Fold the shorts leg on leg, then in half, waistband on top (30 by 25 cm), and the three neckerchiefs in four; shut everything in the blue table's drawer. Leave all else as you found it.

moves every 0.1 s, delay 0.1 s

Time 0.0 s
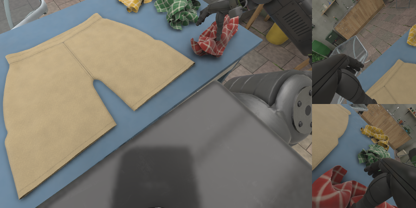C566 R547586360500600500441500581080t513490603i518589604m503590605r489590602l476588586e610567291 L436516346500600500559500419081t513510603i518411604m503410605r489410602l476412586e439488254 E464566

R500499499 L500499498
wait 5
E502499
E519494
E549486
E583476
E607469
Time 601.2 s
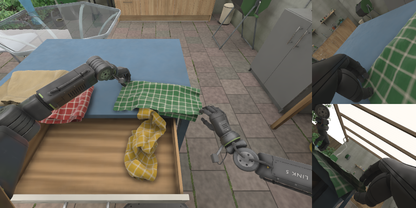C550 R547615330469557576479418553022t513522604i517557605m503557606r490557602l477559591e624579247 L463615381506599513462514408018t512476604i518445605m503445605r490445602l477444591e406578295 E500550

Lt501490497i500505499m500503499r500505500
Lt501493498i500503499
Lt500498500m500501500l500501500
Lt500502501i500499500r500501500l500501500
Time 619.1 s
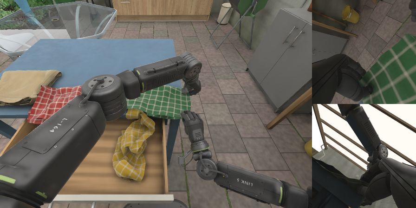C550 R528616330477530592492405529000t514536602i518548605m503549605r490545602l477546592e606605251 L537617364467589532406468492007t513470603i517451605m503450605r489453602l477451592e468564308 E500550

L498498499t501492497i500504498m500504499r500502500l500502500
L499497499t501494498i500504499r500502500l500502500
Lr500502500l500502500
L499497499m500503499
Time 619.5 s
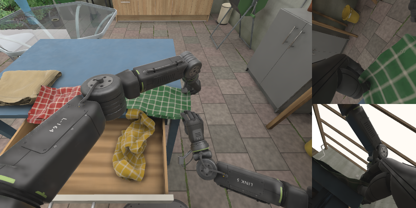C550 R528616330477530592492405529000t514536602i518548605m503549605r490545602l477546592e606605251 L536617364467589532406468492000t513464602i517453604m503453604r489455602l477453592e468564308 E500550

L499497499t501494498i500505498r500502500l500502500
Lt501493498m501503499
L498497499
Lm500503500r500501500
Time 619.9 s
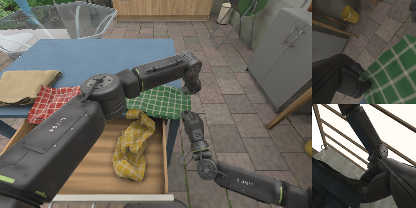C550 R528616330477530592492405529000t514536602i518548605m503549605r490545602l477546592e606605251 L536616364467589532406468492000t514464602i518454604m504455604r489457602l477455592e468564308 E500550

Li499506498m500503499
L499498499l500501500
Lt500493497r500501500
hold
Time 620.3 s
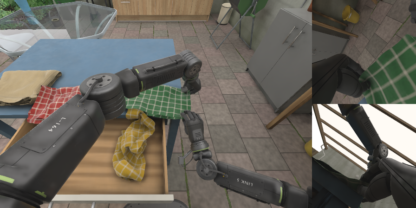C550 R528616330477530592492405529000t514536602i518548605m503549605r490545602l477546592e606605251 L536616364467589532406468492000t513463602i517454604m504455604r489458602l477456592e468564309 E500550

hold
R499496499501499498500 L498496499500500499500
R498493499501498495500 L498492499500500498500
R498489499501497493500 L497488499500500497500
R498487500502497492500 L496486499500500497500
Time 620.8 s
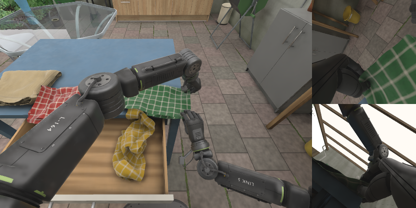C550 R528615330476531592488405529000t514536602i518548605m503549605r490545602l477546592e607604251 L536614364469589532405470492000t513463602i517453604m504455604r489458602l477457592e466563309 E500550

R497486500502496491500 L495484499500500497500
R496485500502496490500 L495483500500500496500
R495484500502495489500 L494482500500500496500
R494484500502495488500 L493482500500500495500e487491504
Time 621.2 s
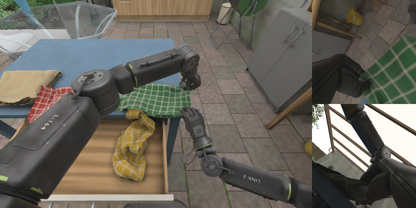C550 R527610330476532592476406526000t514536602i518548605m503549605r490545602l477546592e609601252 L535609365472591532404474492000t513463602i517453604m504455604r489458602l477457592e463561310 E500550

R493483500503495488500 L491482500500499495500e485491504
R492483500503495488500 L490482501500499495500
R490482500503495487500 L487481501500500495500
R488481501502494487500 L485481502499500495500
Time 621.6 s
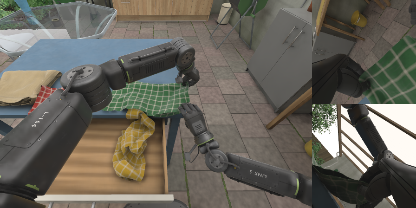C550 R525605331475533591462410522000t514536602i518548605m503549605r490545602l477546592e612597254 L532603365477592532403479491000t513463602i517453604m504455604r489458602l477457592e457559311 E500550

R486481501503494486500 L483481502499500495500
R484481501503494486500 L481481502500500495500
R482482502503494485500 L480482502500500495500
R481482502503494485500 L479482503500500495500
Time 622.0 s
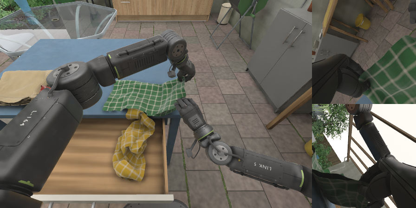C550 R520599332474534590446417516000t514536602i518548605m503549605r490545602l477546592e612594258 L527597366483593532402485491000t513463602i517453604m504455604r489458602l477457592e449558312 E500550

R480483502503494485500 L478484503500500495500
R479484502503493486500 L477484504500500494500
R478484502503493486500 L475485504500499494500
R476485503502494486500 L474486504500499495500
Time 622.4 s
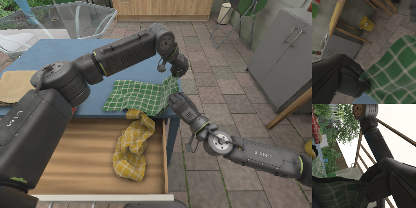C550 R513594333474536590432427509000t514536602i518548605m503549605r490545602l477546592e611591265 L520592368489594532401491491000t513463602i517453604m504455604r489458602l477457592e441558312 E500550

R475486503503494485500 L473487504500500495500
R474488503502494485500 L473488504499500495500
R474489503503494485500e488478535 L472490504499500495500
R475490503503494486500 L472491504500500495500
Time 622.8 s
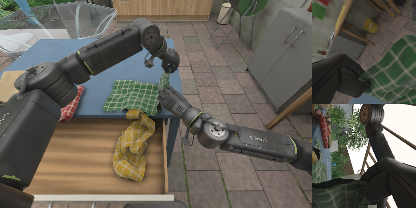C550 R505590334474537589421439502000t514536602i518548605m503549605r490545602l477546592e608586276 L511588369494595531400497491000t513463602i517453604m504455604r489458602l477457592e433558311 E500550

R475491503503494486500 L472492504500500495500
R474492503502494486500 L473493504500500495500
R474493503502494486500 L473494504500499495500
R474494503502494487500 L473496504500499496500e482502495
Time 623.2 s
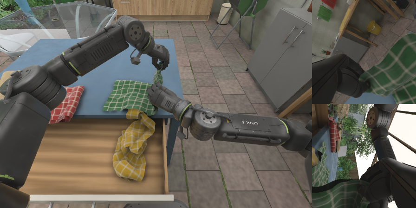C550 R497588336474539588412453495000t514536602i518548605m503549605r490545602l477546592e603578286 L503586371499595531400502491000t513463602i517454604m504455604r489458602l477457592e426560309 E500550

R475495503502495487500 L474496504500500496500e482501494
R476496503502495488500 L474497504500500496500
R476497503502495488500 L476498504500500496500
R477498502502495489500 L476499504500500496500
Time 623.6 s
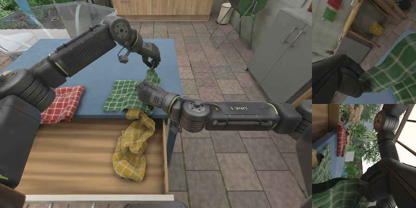C550 R489586337475540588407466489000t514536602i518548605m503549605r490545602l477546592e596571295 L494585373504595531401507491000t513463602i517454604m504455604r489458602l477457592e420560307 E500550

R478499502502495489500 L478500503500500496500
R480500502502496489500 L479500503500500496500
R481500502502496490500 L480501503500499496500
R483501502502496490500 L481501503
